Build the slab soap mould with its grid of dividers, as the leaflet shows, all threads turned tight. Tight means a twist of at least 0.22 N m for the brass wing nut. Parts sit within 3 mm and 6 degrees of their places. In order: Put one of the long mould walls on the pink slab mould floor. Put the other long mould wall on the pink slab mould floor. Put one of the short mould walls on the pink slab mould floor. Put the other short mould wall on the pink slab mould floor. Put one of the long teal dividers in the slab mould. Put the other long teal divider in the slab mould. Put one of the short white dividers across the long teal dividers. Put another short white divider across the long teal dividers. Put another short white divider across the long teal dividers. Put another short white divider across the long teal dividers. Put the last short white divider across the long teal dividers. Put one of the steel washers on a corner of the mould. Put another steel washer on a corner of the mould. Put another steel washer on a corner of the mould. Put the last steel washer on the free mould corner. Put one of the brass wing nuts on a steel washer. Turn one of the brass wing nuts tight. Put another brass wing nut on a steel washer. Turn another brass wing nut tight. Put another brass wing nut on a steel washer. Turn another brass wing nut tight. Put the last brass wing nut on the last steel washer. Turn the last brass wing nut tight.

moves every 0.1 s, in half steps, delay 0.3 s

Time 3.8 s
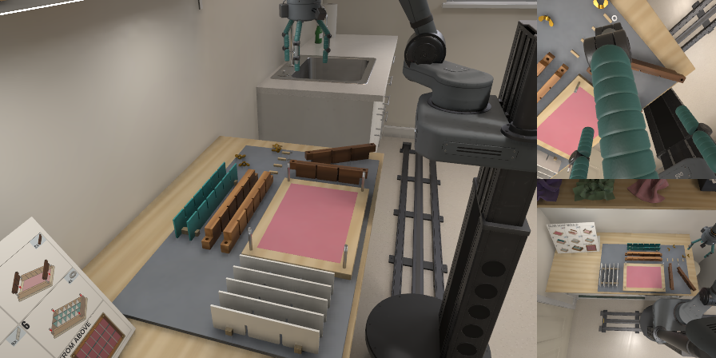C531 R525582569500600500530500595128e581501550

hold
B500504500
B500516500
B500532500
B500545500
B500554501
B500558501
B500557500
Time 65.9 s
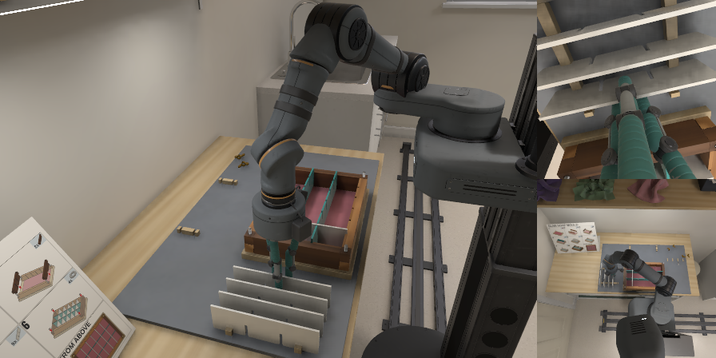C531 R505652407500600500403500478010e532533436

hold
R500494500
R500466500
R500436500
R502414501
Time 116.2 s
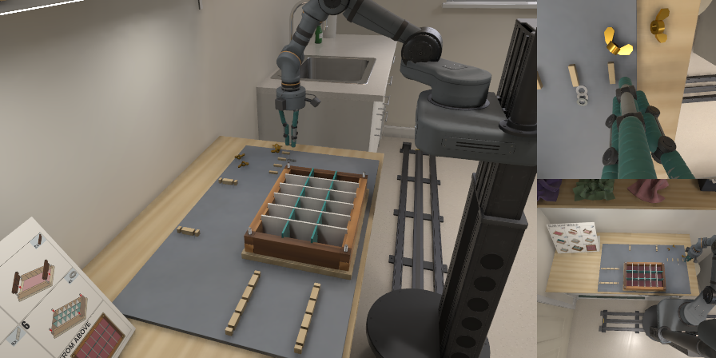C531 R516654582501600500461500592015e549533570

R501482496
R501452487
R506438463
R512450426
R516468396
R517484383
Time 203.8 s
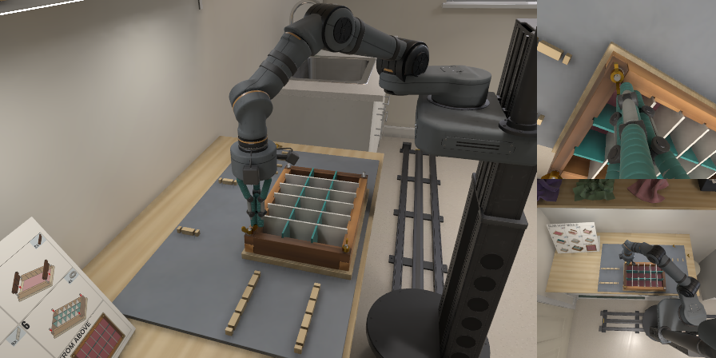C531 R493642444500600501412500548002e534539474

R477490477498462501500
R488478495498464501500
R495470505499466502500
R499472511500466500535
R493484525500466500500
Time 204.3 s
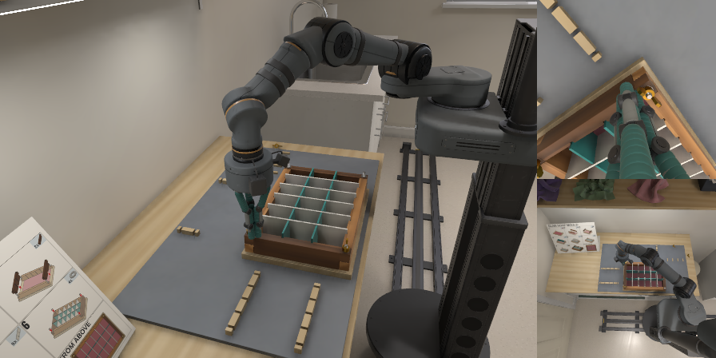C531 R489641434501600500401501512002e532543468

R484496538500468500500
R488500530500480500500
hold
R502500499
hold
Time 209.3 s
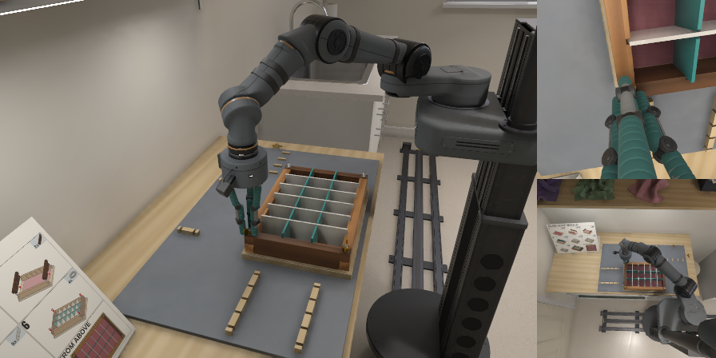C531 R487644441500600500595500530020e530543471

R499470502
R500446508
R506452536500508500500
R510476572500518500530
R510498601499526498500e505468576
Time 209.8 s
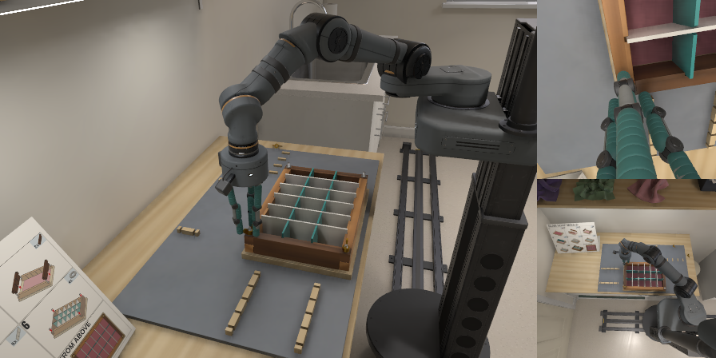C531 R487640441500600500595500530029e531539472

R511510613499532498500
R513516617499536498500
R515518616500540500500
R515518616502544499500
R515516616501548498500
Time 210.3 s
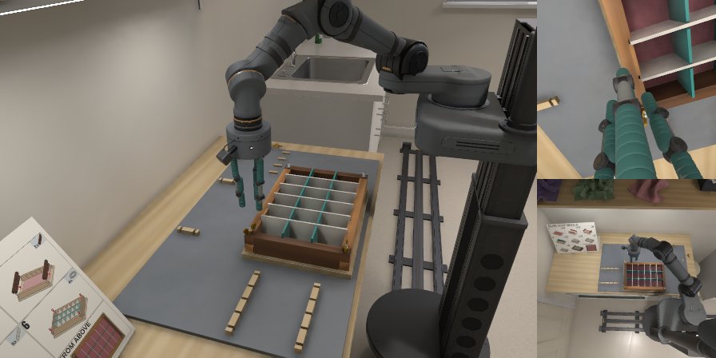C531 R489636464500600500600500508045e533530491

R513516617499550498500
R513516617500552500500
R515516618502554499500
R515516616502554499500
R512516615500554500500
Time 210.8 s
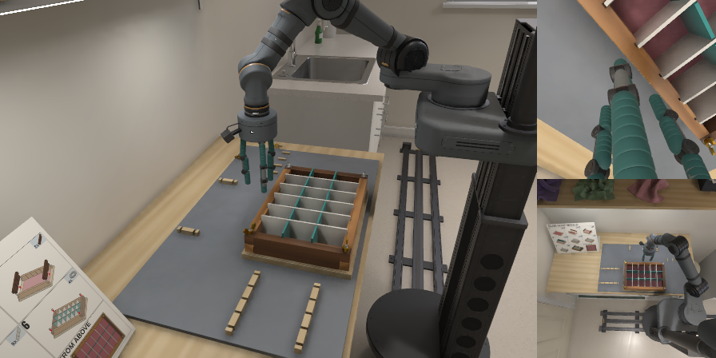C531 R493641496500600499594500465059e533526512

R513516617500556500500
R515516616502556499500
R514516615502554499500
R514518615500554500500
R512518615500554500500e513520582
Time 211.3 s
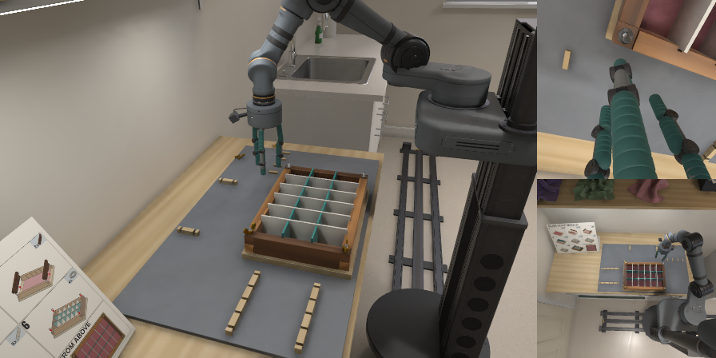C531 R496646528500600500564500423059e534526532

R511516620502552499500
R513516617502548499500
R513516617501546502500
R512516615501544502500
R514516615502540499500
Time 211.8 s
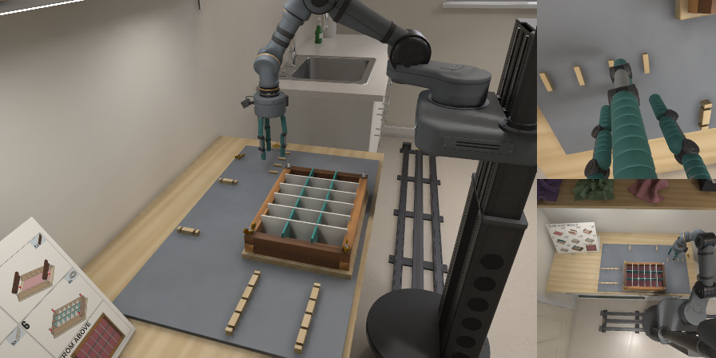C531 R499650559500600500519500402059e537531554

R513516613502536499500
R511516603502530499500
R508512587502524501500
R507508567502516501500
R505506546502510501500
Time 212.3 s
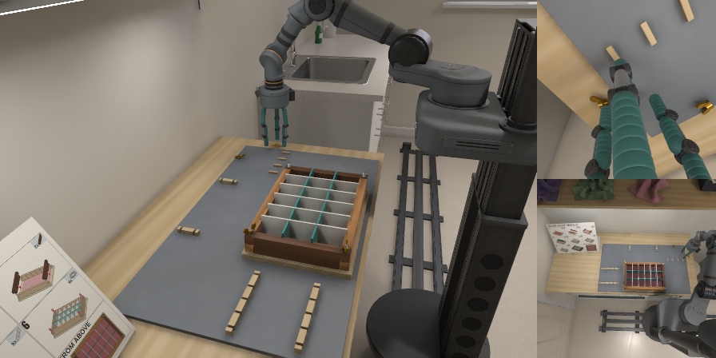C531 R503655590500600499480500402059e540540573

R502504522
hold
R498500499500500500500
hold
R500500500
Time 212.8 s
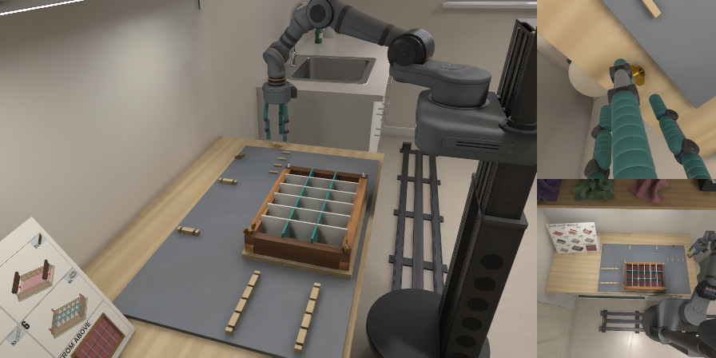C531 R504656604500600500470500405059e542544579

R500504500
R500520500500496500500
R499538498500494500500
R500536500
R500522500
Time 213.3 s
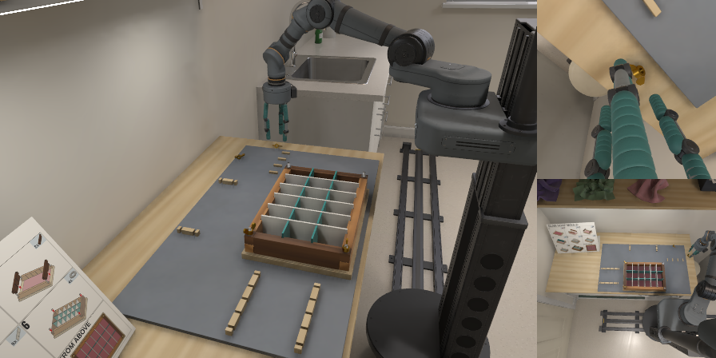C531 R504657604500600500470500405059e542546579

R500508500
R500504500
hold
R501502502500500500481
R500502500
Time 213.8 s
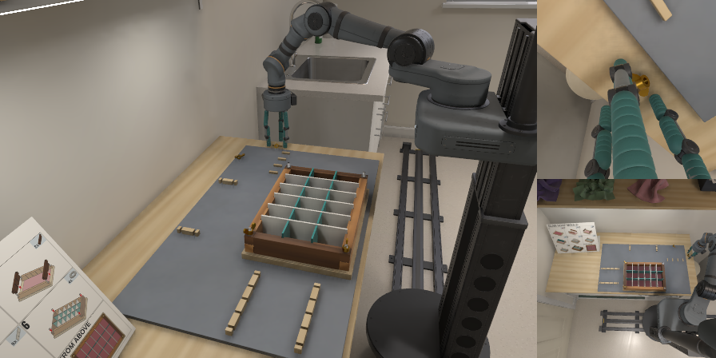C531 R504664603500600500472500404059e541550579

R500502500
hold
hold
hold
hold
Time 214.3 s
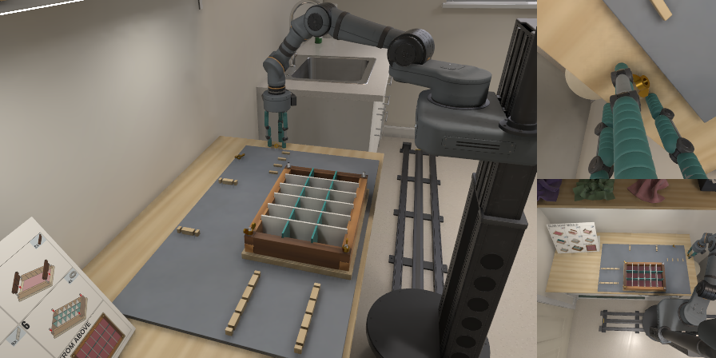C531 R504664603500600500472500404046e541550579

R502502501500500500505
R502498499
R500472492
R495444483500496500500
R493444460493478504500
R487462441484456509500
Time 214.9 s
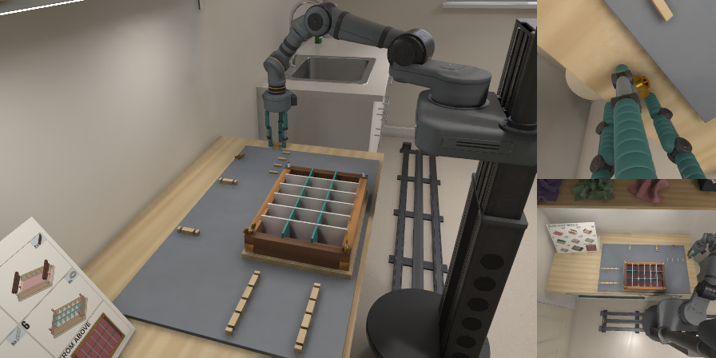C531 R505664603500600500472500404046e541548579

R488482435479446512500
R485496434477442515500
R486500435478442519500e515508508
R487500439479442523500
R490500443480442526500
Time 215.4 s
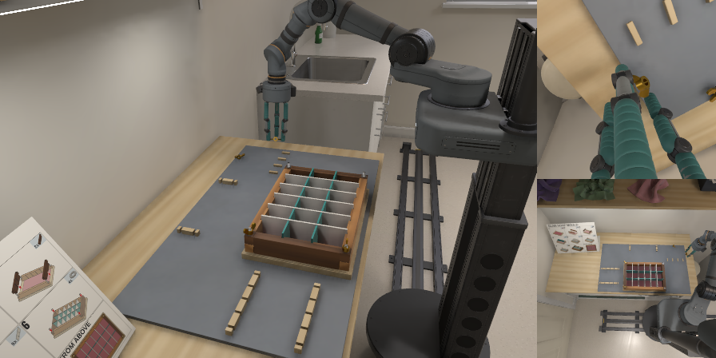C531 R502653590495599488504489401046e544540577

R488500445481444528500
R489500447484444530500
R490498449484444532500
R490498451485448535500
R488498451486448537500
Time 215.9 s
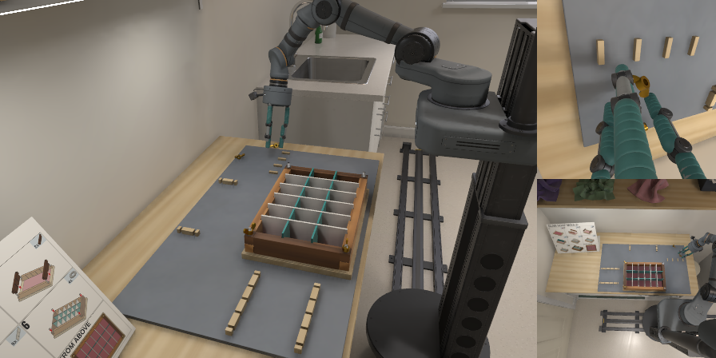C531 R499653574486593467558481421046e547543579

R490500451488450539500
R490498451489452541500
R491498453489452543500
R491498453490454546500
R491498453491456548500e514542504
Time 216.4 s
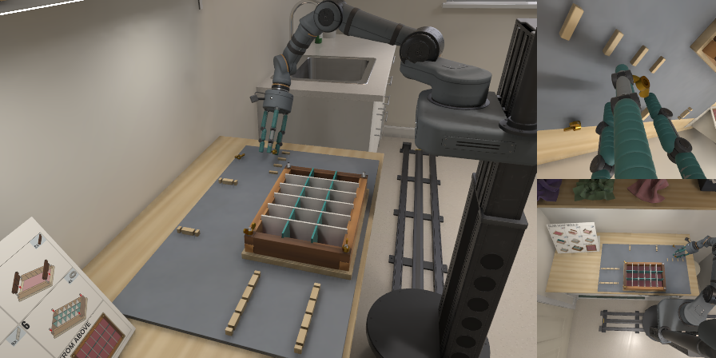C531 R496653561478582448592499460046e549549581

R491498453493458548500e511546501
R490496451493460550500
R490498449494464554500
R490498449495466555500
R490496449495466555500
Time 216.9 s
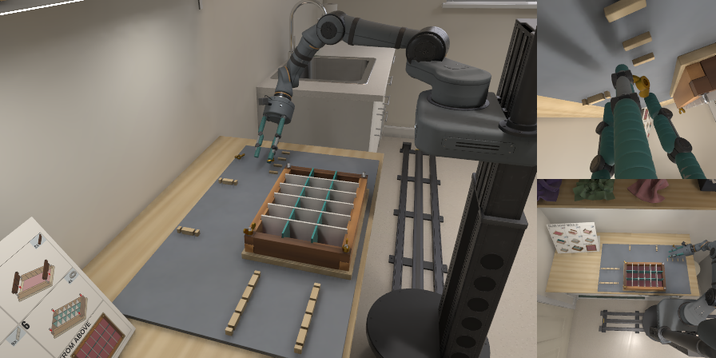C531 R494652548471567431592538499046e551560581

R489496447495468555500
R487498441496472557500
R488498437498476559500
R490498436498478559500
R489498439498482552500e508556471
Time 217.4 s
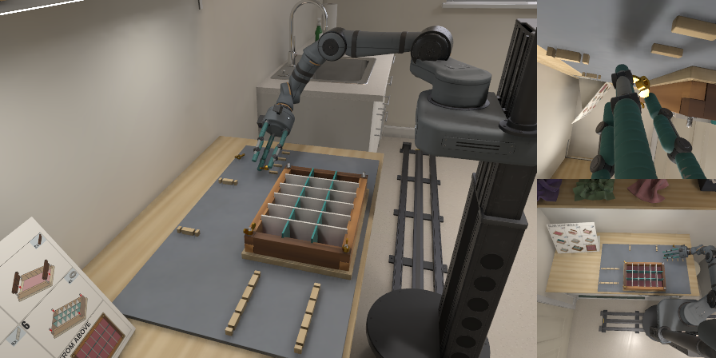C531 R491651533466547418558579521046e551573578

R488502445499488542500
R493512462499492525500
R497522482499496511500
R499520496
hold
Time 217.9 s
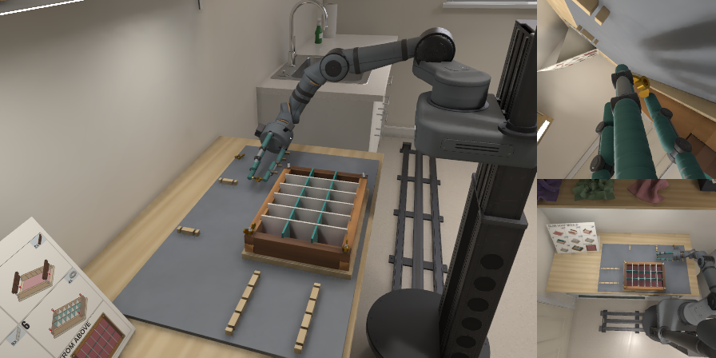C531 R488651517463529412513596526046e552586571

hold
hold
hold
R500508500500500500509
R500514500
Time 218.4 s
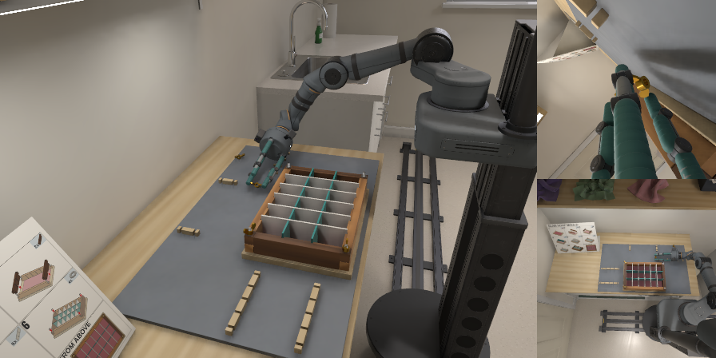C531 R488654516463528411511596526046e552589571

R500516500
R498514501
R501510502
R502508508
R506510513
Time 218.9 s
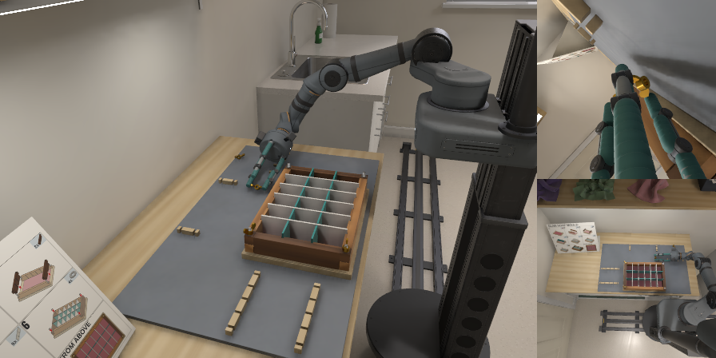C531 R488657516463528411511596525046e551592570

R507510517
R507508517
R506506513
R504500507
R503500503500500500514
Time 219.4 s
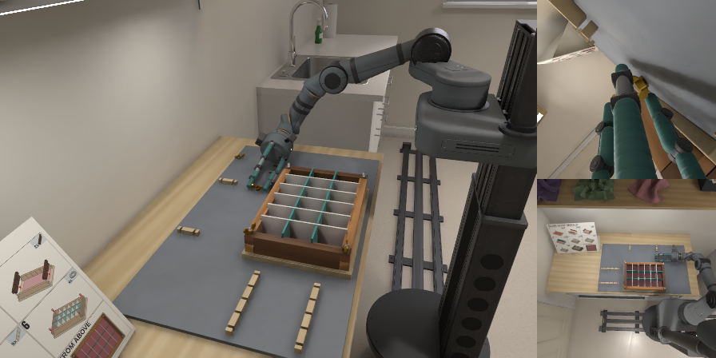C531 R489658519463528411511596525045e552593572

hold
hold
hold
R500500500
R500486500
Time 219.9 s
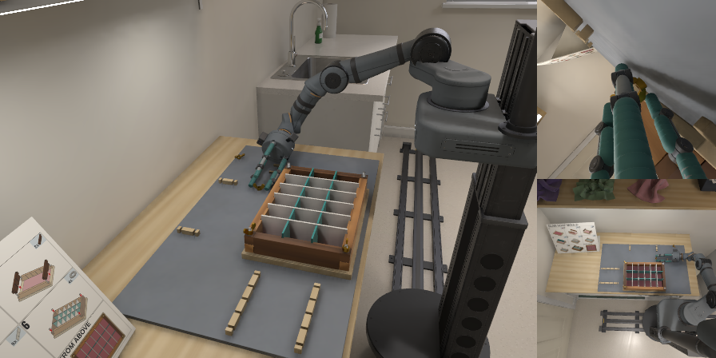C531 R489658520463527411511596525054e553593573

R500470500
R500466500
R500474500502500499478
R499488496515500494500
R498498494532500487500
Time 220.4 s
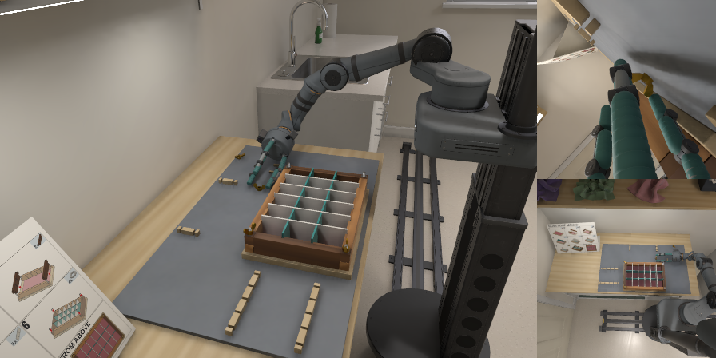C531 R489654520463528411511596526059e553588573

R500504492545498481500
R500506494552498477500
R499506496556500476500
R499506498557500475500
R500506500559500475500
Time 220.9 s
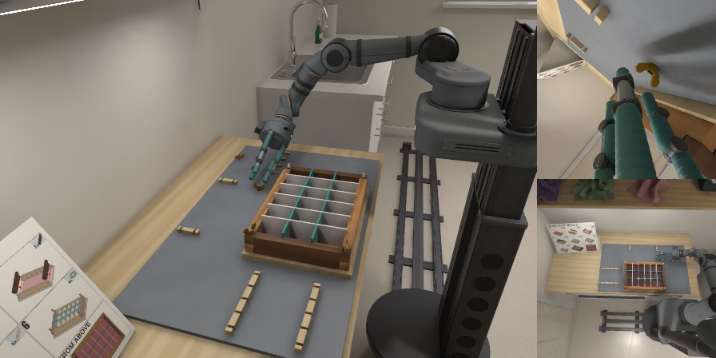C531 R489652519467553422520585549037e551566566

R499504502557500475500
R498504501557498475500
R498504501556498476500e443450404
R499502498550500479500
R500500500545500481500
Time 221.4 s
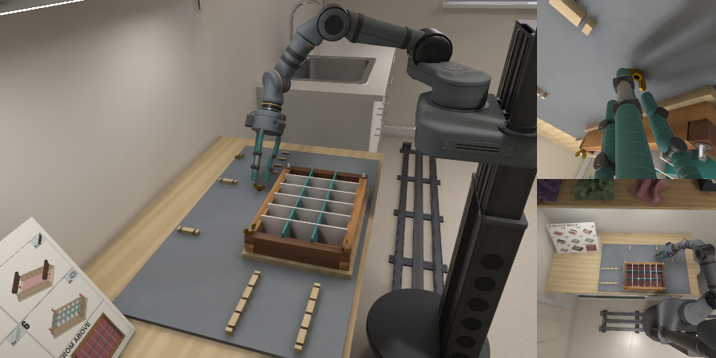C531 R489653519483590460535544583037e541543546

R500500500534500486500
R499502502526500490500
hold
R500502500505500496500
hold
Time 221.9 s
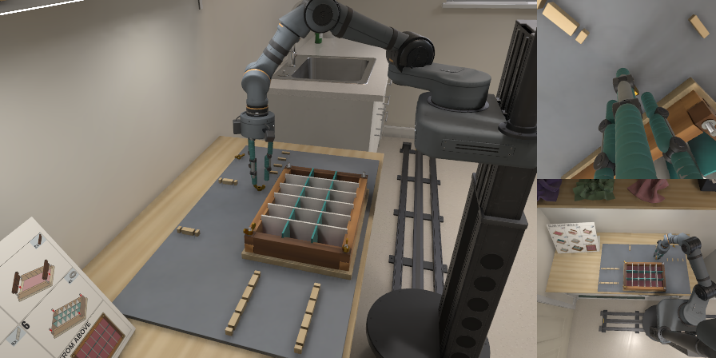C531 R488653518498600496538505592037e532539527

hold
R504520499500496500500
R507536496500492500500
R505534496
R501522498501498502500
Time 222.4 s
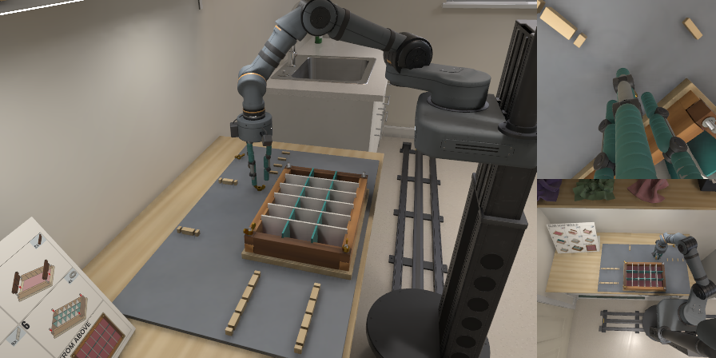C531 R488654518500600500538500592037e530540526

R500514500
R501506502500500500472
R498502501
hold
hold
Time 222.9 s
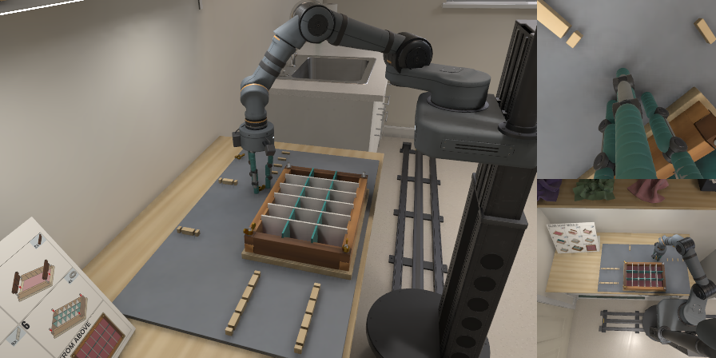C531 R489661518500600500535500594037e529544525

hold
hold
hold
hold
R502494499
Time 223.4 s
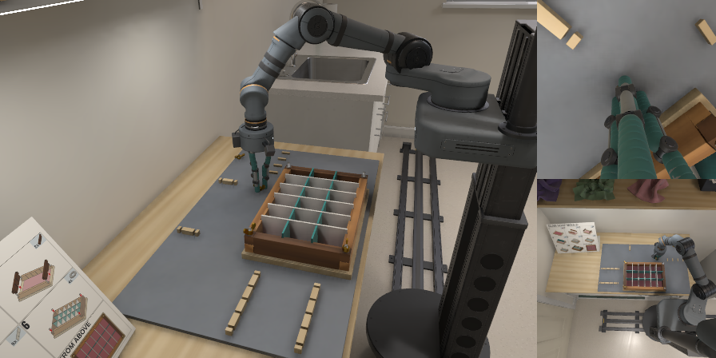C531 R489661518500600500535500594017e529544525

R502466499
R504434501
R518416499500498500500
R540414493499490498500
R571432488499464498500
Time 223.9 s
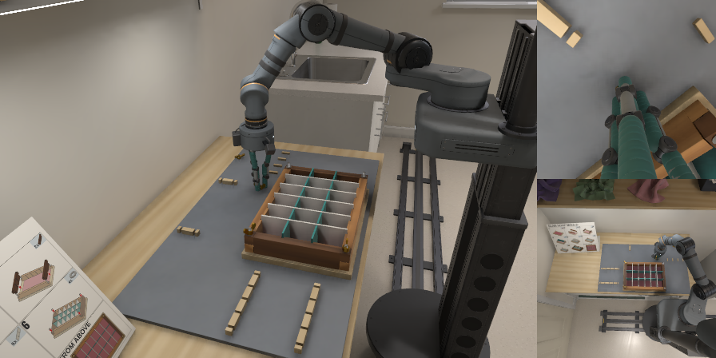C531 R489656518499600500535500594016e532538526

R599456484501436498500
R615478482501420498500
R617490481501412498500
R615494482499408496500e566468498
R613494482499406496500
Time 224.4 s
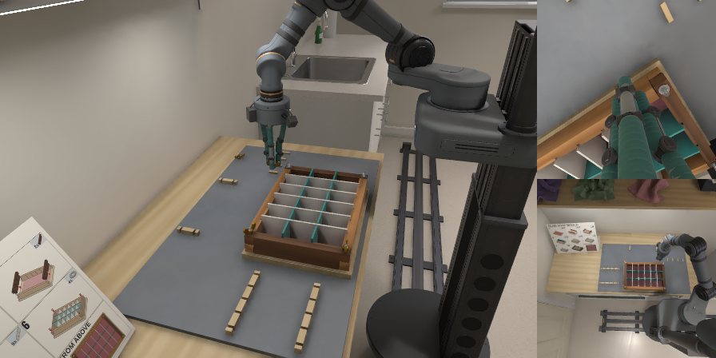C531 R506639515499600500502500600016e548520526

R615494482499406496500
R615496482501406498500
R615494482501412498500
R615494482499418496500e571478494
R604494485499434496500e570488499
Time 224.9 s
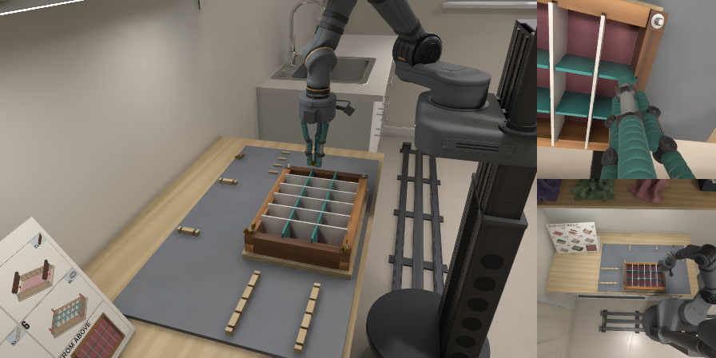C531 R537637510499600500426499567016e567511524

R588498487499452496500e562496499
R557510490499472498500e535506492
R529522494499488498500e506514486
R508518498e493512490
R499506498499498498500e495504497
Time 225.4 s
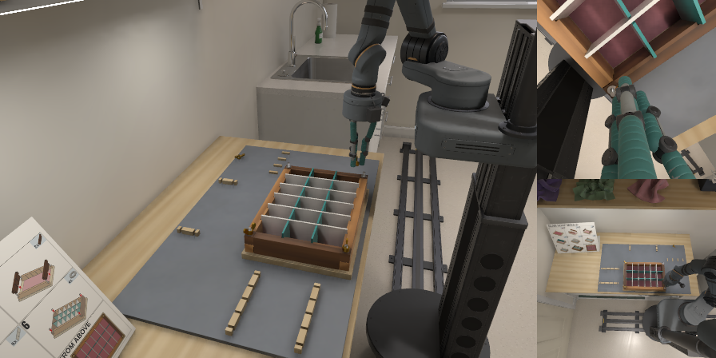C531 R564635506499600500401499513016e583508522

hold
hold
R501504498
R501510498
R501512498
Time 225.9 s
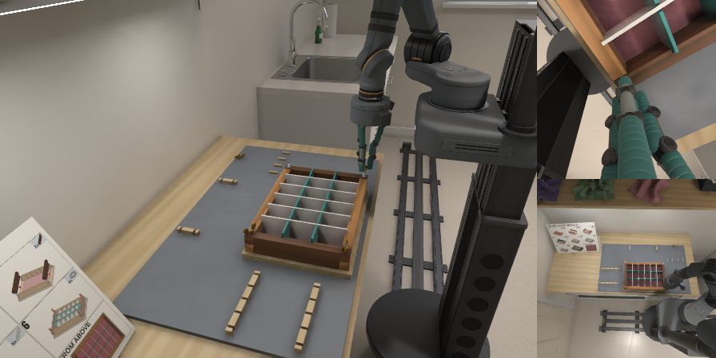C531 R566638506500600500400500509016e583509521

R502512499
R500508500
hold
hold
hold
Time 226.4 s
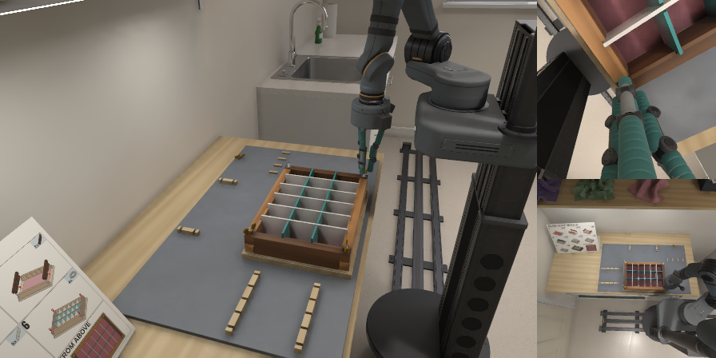C531 R567641505500600500400500509016e581511519

R500506500
R500510500
R500508500
R502504499
R502502499
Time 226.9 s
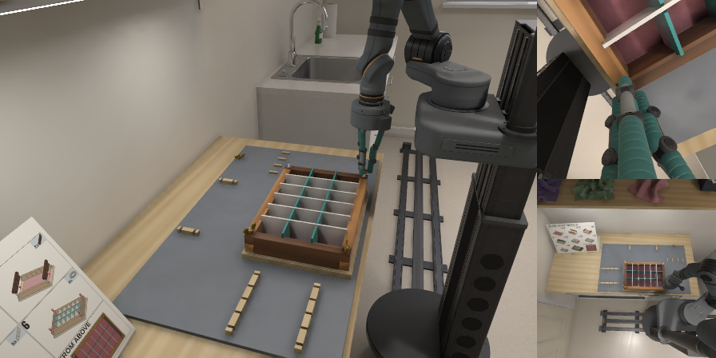C531 R566642505500600500400500509016e581512518

R500502500500508500500
R500502500500548500500
R502502501501592502500
R502502501501614502500
R502502499500618500500e519508509
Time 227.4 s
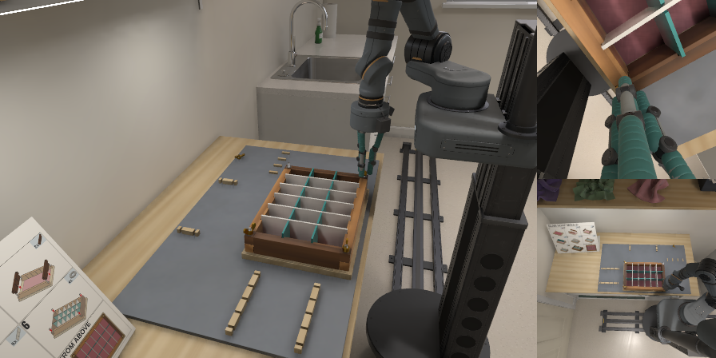C531 R566642505501600500401501515016e580512518

R502502499500618500500
R502502499501618502500
R502502499502618499500e499498498
R502502499502618499500
R502502499502618499500e501502498
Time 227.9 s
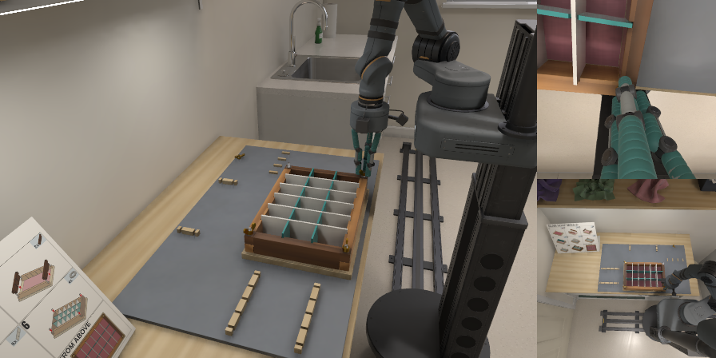C531 R566643506500600500464500593016e585514520

R503502497500618500500e495502495
R501502498500618500500
R501502498502618499500e501504496
R501502498502618499500e496502495
R501502498500620500500
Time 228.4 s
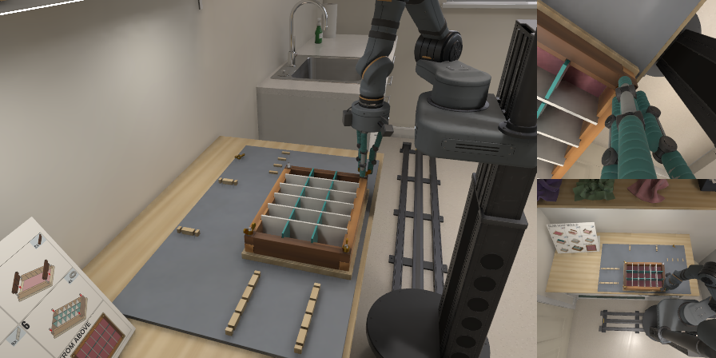C531 R567643506500600499566501575016e584514520

R501502498500618500500
R501502498500610500510
R499502498500568500500
R499502498499524498500
R498500499499504498500
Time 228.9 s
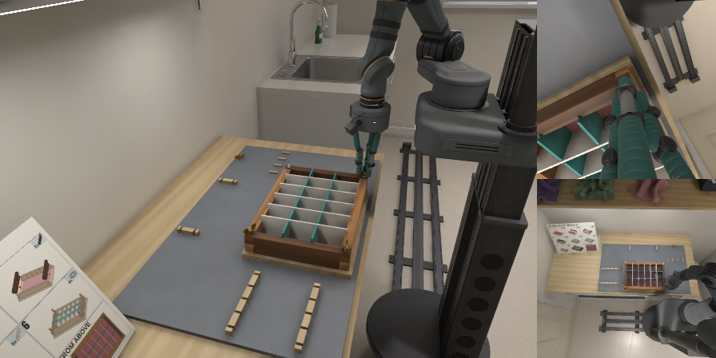C531 R567643506499600500597501476017e587515520

R498498501
R500486500
R500472500
R501472502
R500478500
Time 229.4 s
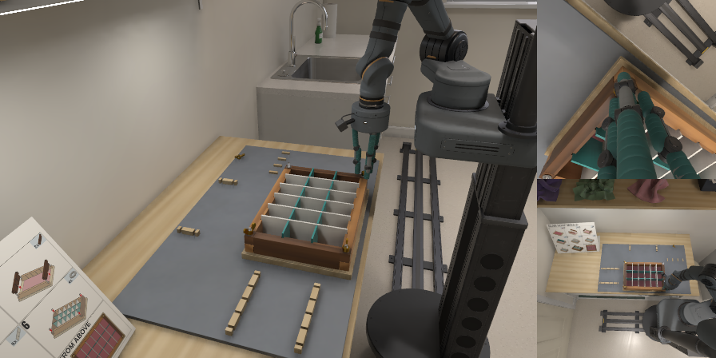C531 R567642505500600500590500457027e587514521

R500488500
hold
hold
R515502481500488500473
R528502467500478500500
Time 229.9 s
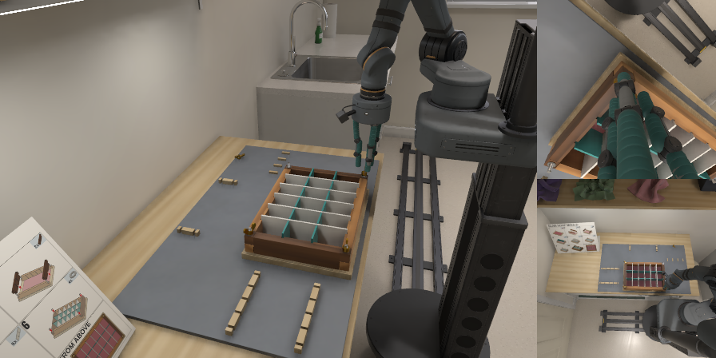C531 R567637505500600500590500457027e590511523

R522504475500472500500
R509508489500472500500e485498485
R502516499500472500500e475502484
R494522500500472500500
R481516493500474500500
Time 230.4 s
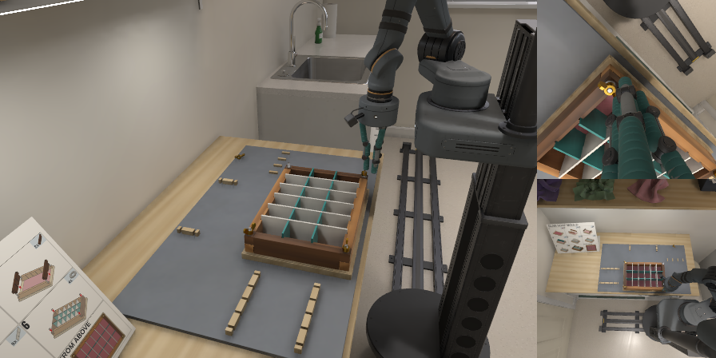C531 R571637501500600500596500473007e590511519

R466506489500474500500
R456502498500472500500
R454502515500472500500
R468502532500472500500
R481500543501472502500
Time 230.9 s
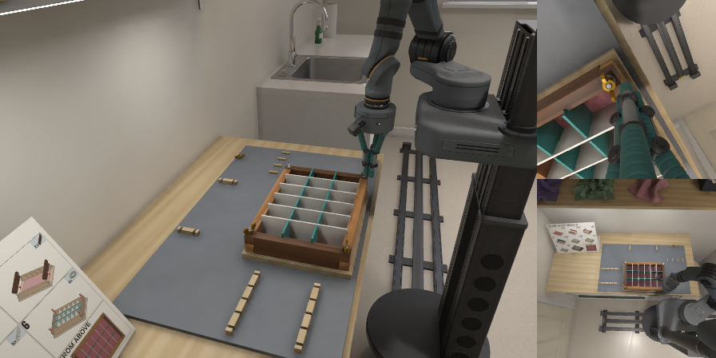C531 R566641499500600500600500498002e582513517

R501500548501472502500
R517500545500472500500
R532500532500474500500
R545500518502474499500
R548500501502472499500
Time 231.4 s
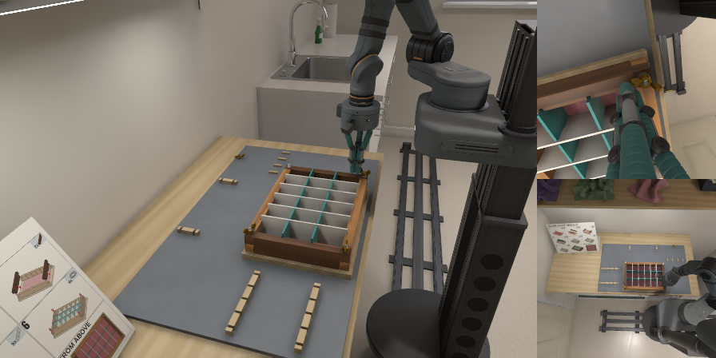C531 R561641509500600500597500524002e580512523

R545500483502472499500
R532500468499472498500e519500478
R516502456499472498500
R499502452499472498500
R481500455500474500500
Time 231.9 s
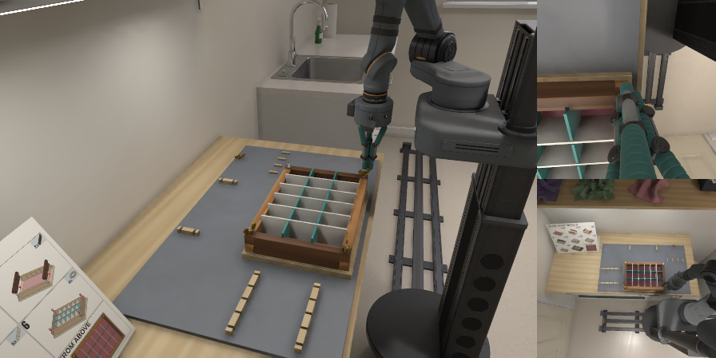C531 R572641510499600501588500548002e586511520

R465500466498476501500
R456500484498478501500
R453500503498482501500
R455500519500486500500
R468502534501486502500
